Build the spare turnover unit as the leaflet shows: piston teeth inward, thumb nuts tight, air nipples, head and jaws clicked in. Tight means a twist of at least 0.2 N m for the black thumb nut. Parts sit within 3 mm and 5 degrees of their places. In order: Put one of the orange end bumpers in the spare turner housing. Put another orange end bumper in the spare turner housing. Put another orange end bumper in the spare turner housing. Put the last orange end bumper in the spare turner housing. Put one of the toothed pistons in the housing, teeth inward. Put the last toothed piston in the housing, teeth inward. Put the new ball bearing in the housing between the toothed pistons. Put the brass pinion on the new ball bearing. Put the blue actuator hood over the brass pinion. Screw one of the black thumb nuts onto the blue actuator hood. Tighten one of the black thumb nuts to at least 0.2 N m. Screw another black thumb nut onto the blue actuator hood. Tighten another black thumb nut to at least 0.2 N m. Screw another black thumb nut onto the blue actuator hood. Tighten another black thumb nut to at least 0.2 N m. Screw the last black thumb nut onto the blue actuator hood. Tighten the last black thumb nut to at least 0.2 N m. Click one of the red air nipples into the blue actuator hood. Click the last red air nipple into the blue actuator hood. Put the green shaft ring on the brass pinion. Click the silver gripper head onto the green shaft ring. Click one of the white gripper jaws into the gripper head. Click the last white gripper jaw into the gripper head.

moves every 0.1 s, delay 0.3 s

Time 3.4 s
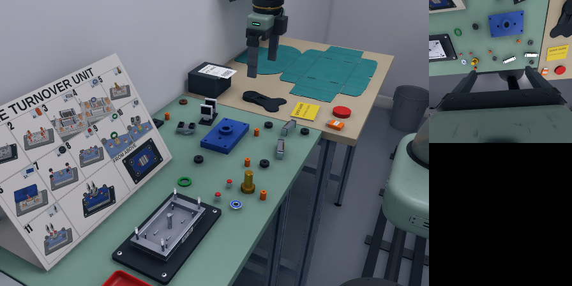C533 R528588468500600500547500588110e614502454

hold
B500505500
B500516500
B500532501
B500545501
B500553501
B500555501
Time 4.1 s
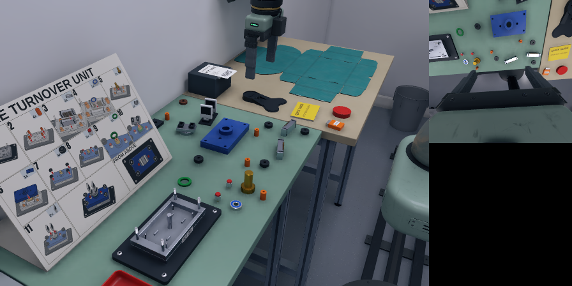C533 R526588464500600500547500588110e612502452

B500551501
B500542500
B500528500
B500513500
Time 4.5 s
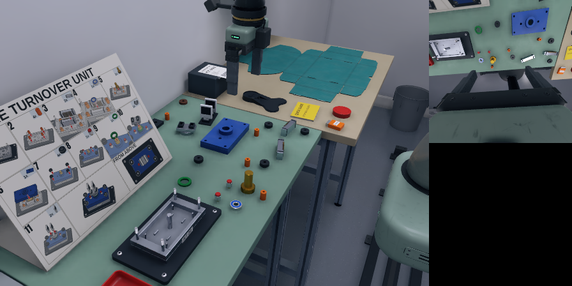C533 R515588443500600500547500588110e602502433

hold
hold
hold
hold
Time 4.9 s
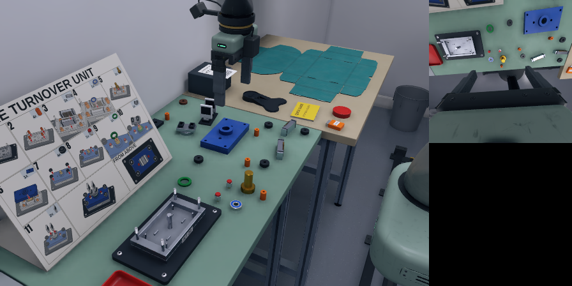C533 R510588433500600500547500588110e596502421

hold
R502506499500500500460
R505514497500500500460
R509526494500500500460
R513536492500500500462
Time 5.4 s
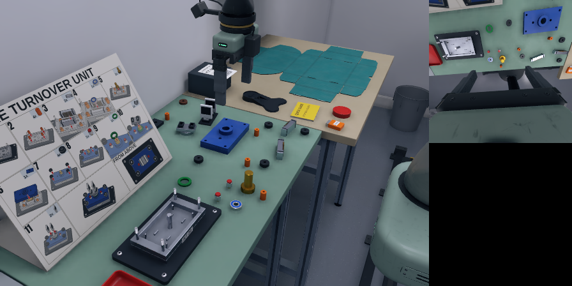C533 R511588434500600500547500588110e596502421

R515542491
R516544490
R516545490
R516545490
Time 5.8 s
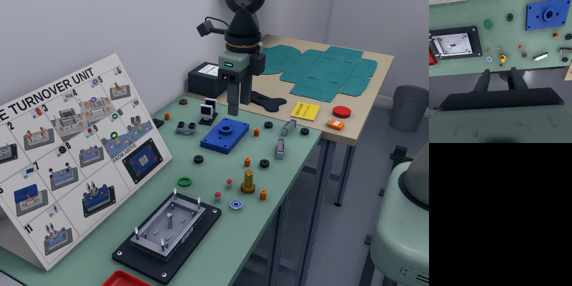C533 R514599432500600500547500588034e596502421

R516545490
R516544490
R515539492
R513534493
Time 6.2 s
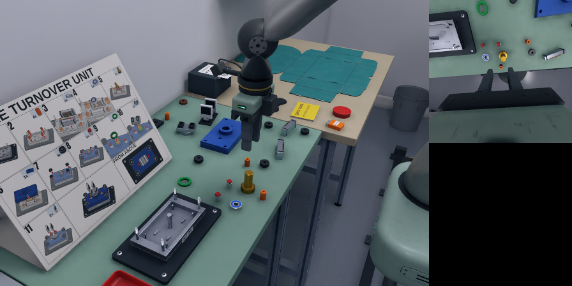C533 R521619428500600500547500588033e592503421

R509524494
R505514497
R503506499
hold
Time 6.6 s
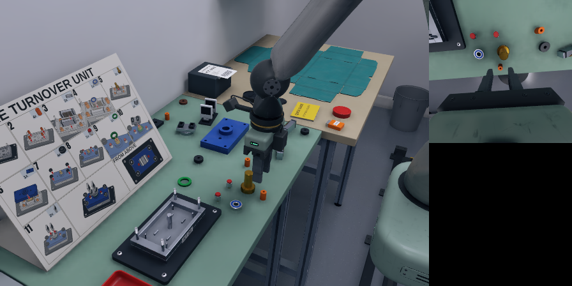C533 R528636424500600500547500588033e584507423

hold
hold
hold
hold
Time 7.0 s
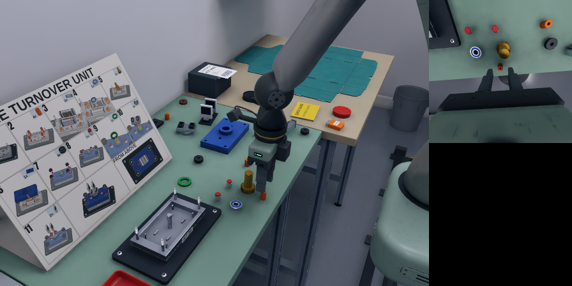C533 R529640423500600500547500588033e582508423

hold
R499507499
R499514499
R500515499
R500512500
R501507500
hold
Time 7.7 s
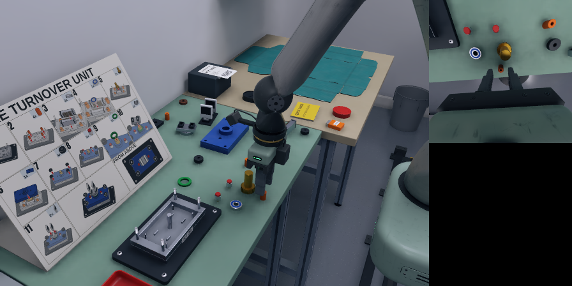C533 R529643423500600500547500588033e579509423

R500500500
R500500500500500500467
hold
R500500500
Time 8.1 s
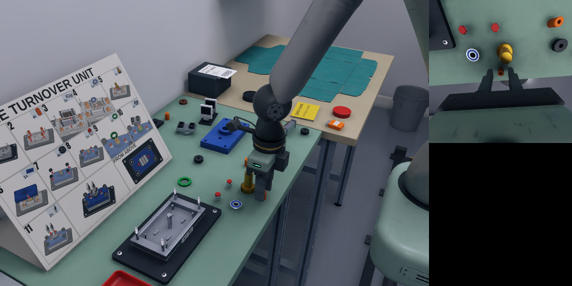C533 R529646423500600500547500588033e576510423

hold
hold
hold
R500492500
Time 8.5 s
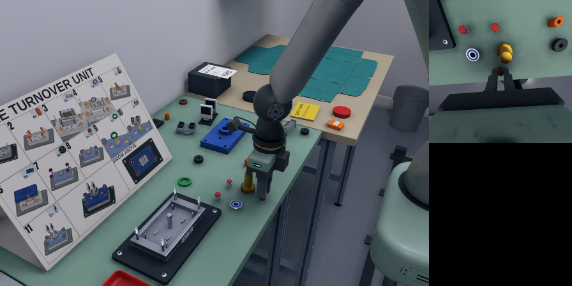C533 R529646423500600500547500588013e576510423

R498482499500499500500
R491469495500495500500
R483462490500489500500
R471467483500481500500
R461478477500474500500
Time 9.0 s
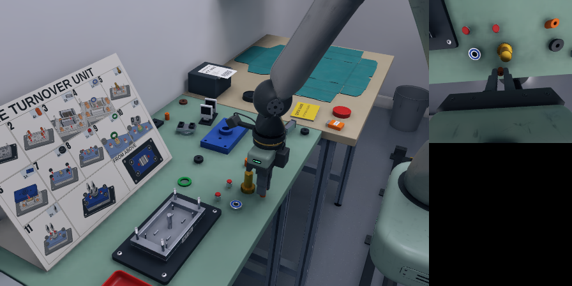C533 R529643423500600500546500589013e579509423

R454489474500470500500
R454495473500470500500
R453498473500469500500
R452498473500469500500
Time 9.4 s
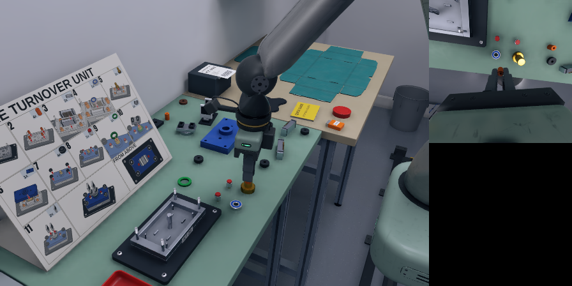C533 R517629415500600500521500598013e582507421

R453498473500469501500
R454499473500469501500
R453500473500470500500
R454503473499470500500
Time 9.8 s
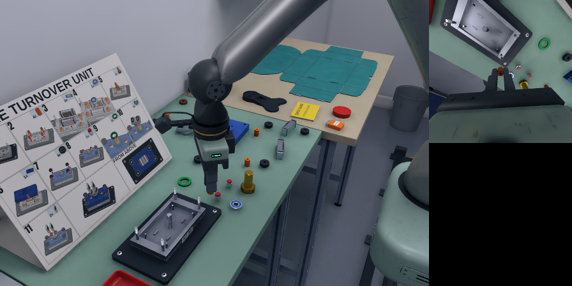C533 R496627403501600500474500597013e567516422

R461512477499474501500
R469520482500480501500
R481521490500488501500
R493516496500495501500
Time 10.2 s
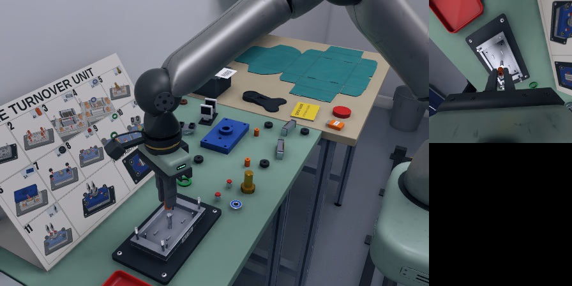C533 R476627391501600500433501574013e552529420

R500508500
hold
R500500500
hold
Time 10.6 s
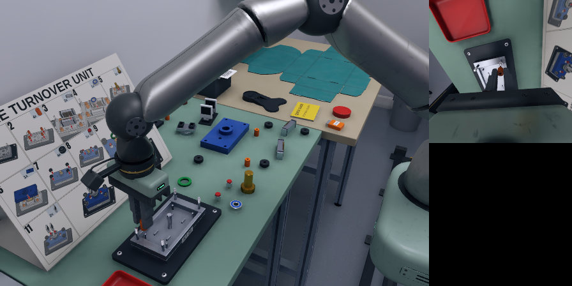C533 R467635386500600500419500559013e543539418

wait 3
R500504500
R500508500
R500510500
R500510501
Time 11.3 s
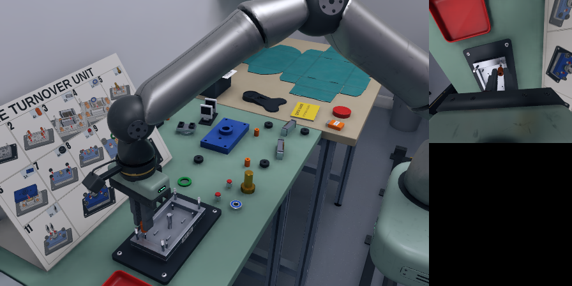C533 R467636386500600500419500559013e543539418

R500509500
R499508500
R500504500
hold
